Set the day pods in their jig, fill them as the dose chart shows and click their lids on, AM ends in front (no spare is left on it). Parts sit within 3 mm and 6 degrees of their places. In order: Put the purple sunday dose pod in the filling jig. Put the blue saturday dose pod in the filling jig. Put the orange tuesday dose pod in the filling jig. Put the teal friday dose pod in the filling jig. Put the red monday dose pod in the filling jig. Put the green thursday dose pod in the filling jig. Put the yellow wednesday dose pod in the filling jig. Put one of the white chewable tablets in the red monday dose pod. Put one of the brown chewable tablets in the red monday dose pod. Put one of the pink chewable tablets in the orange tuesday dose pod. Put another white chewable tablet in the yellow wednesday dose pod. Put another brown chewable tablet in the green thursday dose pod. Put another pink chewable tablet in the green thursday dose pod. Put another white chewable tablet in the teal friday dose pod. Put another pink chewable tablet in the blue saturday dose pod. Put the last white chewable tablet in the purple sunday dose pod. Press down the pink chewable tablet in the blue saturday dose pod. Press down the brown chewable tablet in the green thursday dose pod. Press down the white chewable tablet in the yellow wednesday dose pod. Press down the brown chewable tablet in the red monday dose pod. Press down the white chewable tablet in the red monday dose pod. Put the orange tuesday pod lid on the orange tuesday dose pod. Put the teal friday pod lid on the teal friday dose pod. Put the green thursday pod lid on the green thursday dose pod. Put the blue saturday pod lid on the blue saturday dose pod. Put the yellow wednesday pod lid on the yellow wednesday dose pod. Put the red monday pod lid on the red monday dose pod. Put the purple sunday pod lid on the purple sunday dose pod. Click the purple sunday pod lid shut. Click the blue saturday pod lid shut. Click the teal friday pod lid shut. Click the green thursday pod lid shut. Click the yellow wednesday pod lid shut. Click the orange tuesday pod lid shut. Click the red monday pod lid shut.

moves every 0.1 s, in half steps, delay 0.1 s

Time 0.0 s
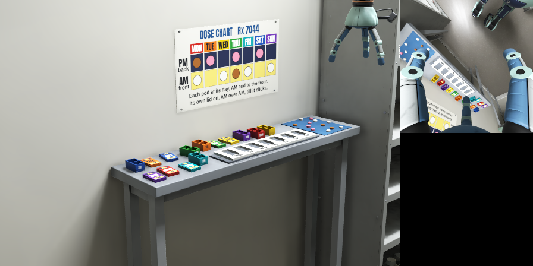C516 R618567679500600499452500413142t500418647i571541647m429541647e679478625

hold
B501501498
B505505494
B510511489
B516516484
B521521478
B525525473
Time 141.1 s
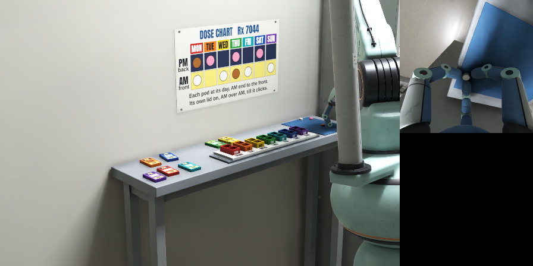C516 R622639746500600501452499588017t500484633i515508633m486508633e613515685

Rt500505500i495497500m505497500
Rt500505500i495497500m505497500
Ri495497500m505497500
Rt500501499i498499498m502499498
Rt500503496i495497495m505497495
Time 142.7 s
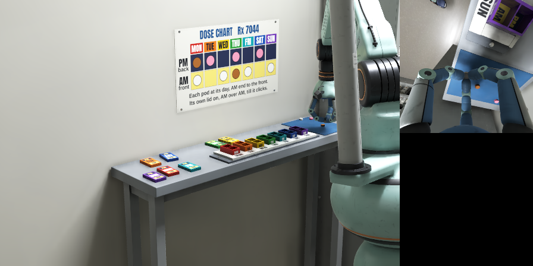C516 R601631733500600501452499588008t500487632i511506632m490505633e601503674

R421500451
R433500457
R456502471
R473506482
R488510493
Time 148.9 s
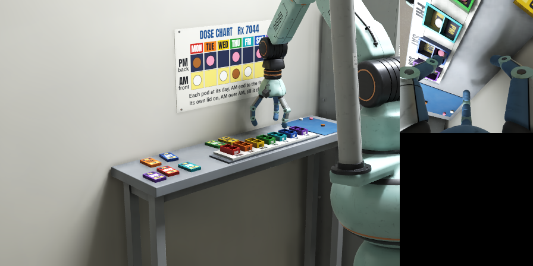C516 R559627731500600500437500578100t500442647i550529646m450529647e584506672

hold
hold
R495502490
R490502475
R481502457
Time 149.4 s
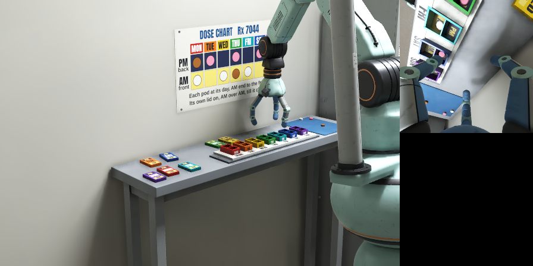C516 R558627728500600500437500578100t500442647i550529646m450529647e584505670

R476504444
R477506450
R484508465
R493518482
R498526496
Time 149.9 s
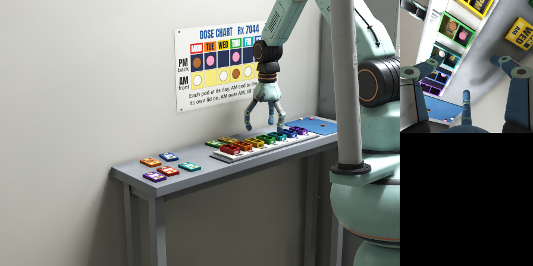C516 R554629718500600500437500578100t500442647i550529646m450529647e581503666

R500526500
R500518500
R500508496
R502504494
R502504494
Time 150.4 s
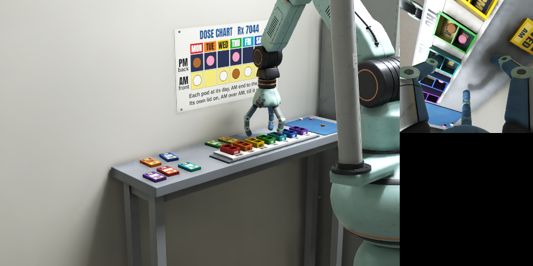C516 R554633717500600499437501578100t500442646i550529646m450529647e580505668

R502504494
R500498496
R500488500
R500478500
R500470500
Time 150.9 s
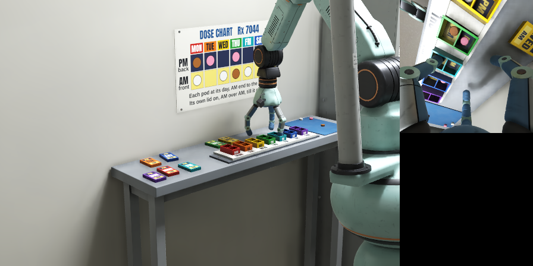C516 R554631716500600500437500578100t500442647i550529646m450529647e581503666

R500474500
R500484500
R500492502
hold
hold
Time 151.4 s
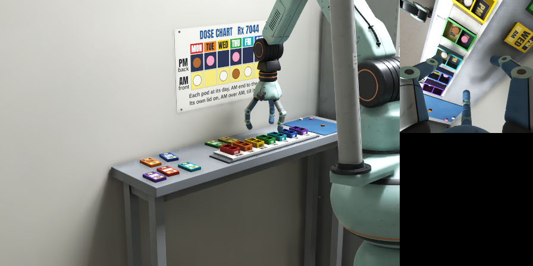C516 R554627716500600500437500578100t500442647i550529646m450529647e582501664

hold
R490500493
R477502484
R462504471
R452504465
R456506469
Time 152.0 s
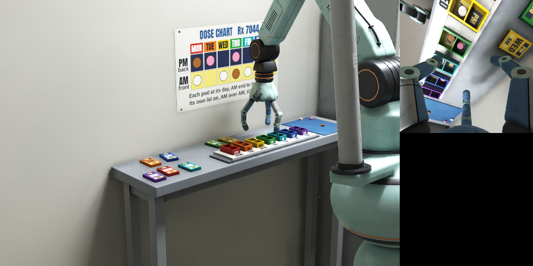C516 R548627712500600500437500578100t500442647i550529646m450529647e579501662

R471510480
R487518491
R496524498
R500522500
R500518500
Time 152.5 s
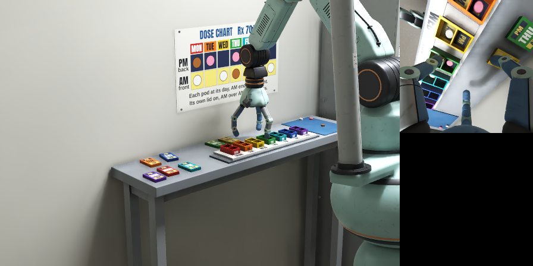C516 R543632708500600500437500578100t500442647i550529646m450529647e575504663

R502510500
R506504500
R508504501
R508502501
R506498500
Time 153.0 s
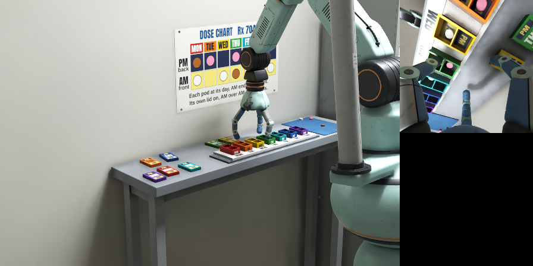C516 R544633708501600499437501578100t500442646i550529646m450529647e576504664

R502490500
R500478500
R500472500
R500476500
R500482500
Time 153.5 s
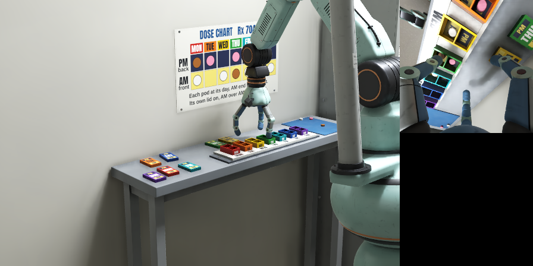C516 R544628709500600500437500578100t500442647i550529646m450529647e577501661

hold
hold
hold
R490500493
R481502485
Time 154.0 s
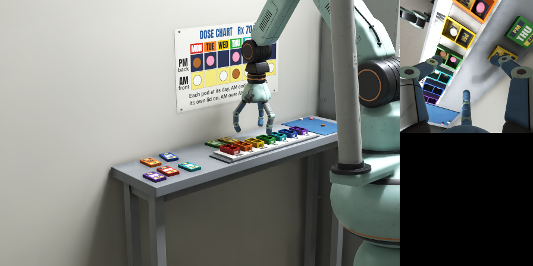C516 R544627708500600500437500578100t500442647i550529646m450529647e577501660

R466504476
R454506467
R460508471
R473510480
R489518491
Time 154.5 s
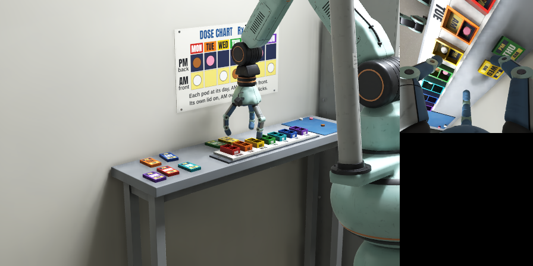C516 R535628702500600500437500578100t500442647i550529646m450529647e573502658

R498524498
R500524500
R500516500
R500508498
R502506496
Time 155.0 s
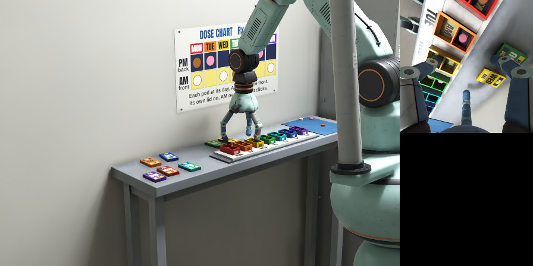C516 R534633701500600499437501578100t500442646i550529646m450529647e571504660

R502504494
R500504494
R500498496
R500492498
R500480500
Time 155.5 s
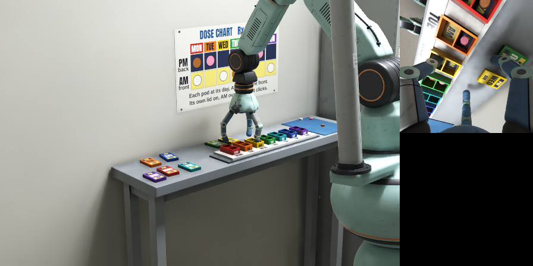C516 R534633700501600499437501578100t500442647i550529646m450529647e571503659

R500470500
R500474500
R500484500
R500492500
hold
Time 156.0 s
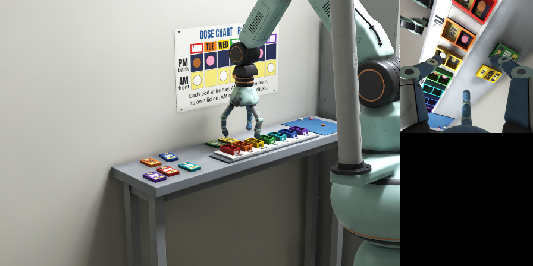C516 R534627700500600500437500578100t500442647i550529646m450529647e573500657

hold
hold
R488502495
R473502486
R449502477
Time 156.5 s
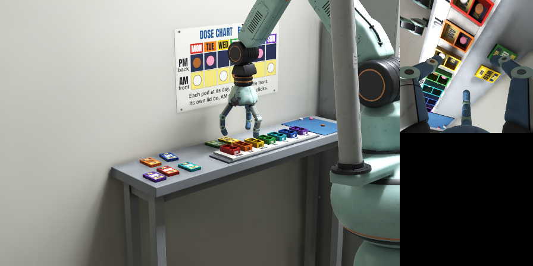C516 R531627699500600500437500578100t500442647i550529646m450529647e572501656

R430502467
R422504463
R422504463
R438504470
R455506479
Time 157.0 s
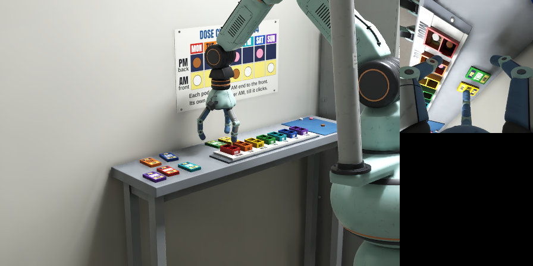C516 R512628690501600500437501578100t500442647i550529646m450529647e563505653

R477516490
R492524497
R500524500
R500520500
R502512500
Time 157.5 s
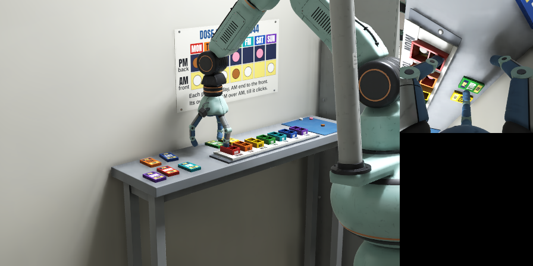C516 R509633689500600500437501578100t500442646i550529646m450529647e559509654

R504506502
R504504504
R504504504
R502498504
R502492502
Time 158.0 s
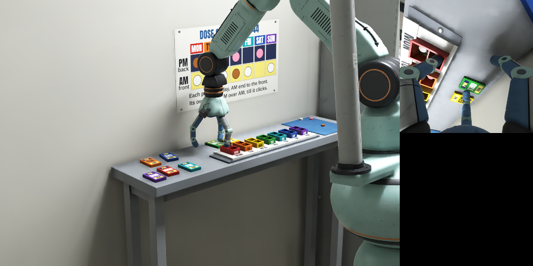C516 R510633689501600499437501578100t500442647i550529646m450529647e559509655

R502480500
R500470500
R500474500
R500484500
R500492500
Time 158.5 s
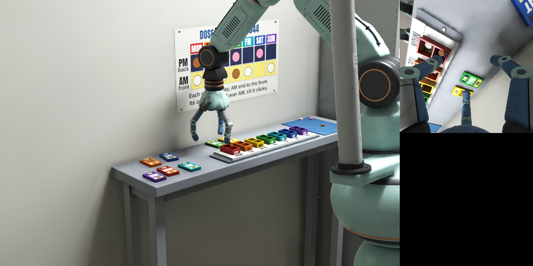C516 R510627690500600500437500578100t500442647i550529646m450529647e562506653

hold
hold
R498506498
R496514496
R496522496
R498528498
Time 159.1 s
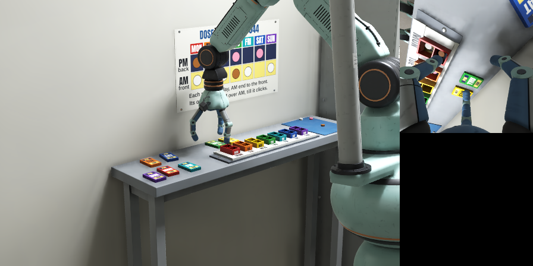C516 R509629689500600500437500578100t500442647i550529646m450529647e561507653

R500524500
R500516500
R500508500
R498504498
R496504498
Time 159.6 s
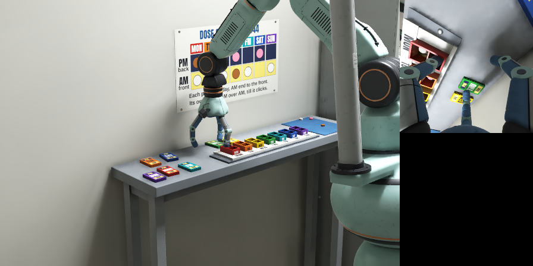C516 R509633689501600499437501578100t500442646i550529646m450529647e559509654

R494504498
R496498500
R500490500
R500478500
R500472500
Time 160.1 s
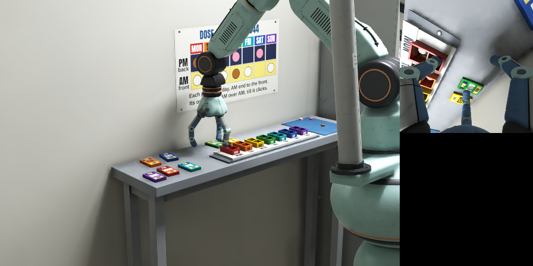C516 R509632689501600500437501578100t500442647i550529646m450529647e560508654

R500474500
R500484500
R500492500
hold
hold
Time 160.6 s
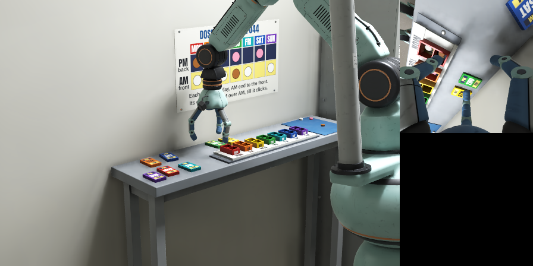C516 R509627688500600500437500578100t500442647i550529646m450529647e561506652

hold
R502508500
R502516500
R502524500
R502526500
R500522500
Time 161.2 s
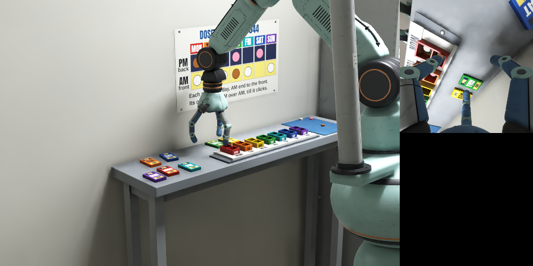C516 R509631689500600500437500578100t500442647i550529646m450529647e560508654

R500516500
R502510502
R504504504
R504504504
R502504504
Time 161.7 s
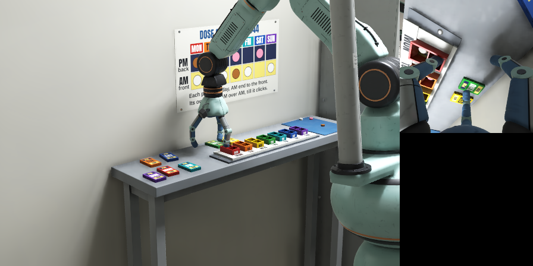C516 R509633689501600499437501578100t500442646i550529646m450529647e559509655

R502498504
R500490502
R500478500
R500472500
R500474500
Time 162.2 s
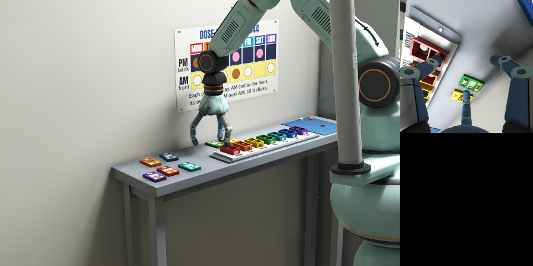C516 R510630690500600500437500578100t500442647i550529646m450529647e561507654

R500482500
hold
hold
hold
R507502488
